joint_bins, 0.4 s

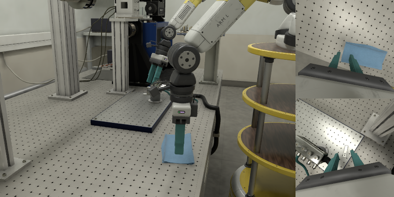R joints 2 70 14 78 -23 19 -24, 747 5 73, 25 26 -93, 71 -70 0, 44. L joints 64 67 24 73 -41 42 -13, 486 615 34, 0 -3 -100, 20 -98 3, 34. Camera 371 1317 395, 28 -92 -29, -96 -29 1

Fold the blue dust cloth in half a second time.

128 128 128 128 128 128 128 102 128 148 128 109 132 130 119 79
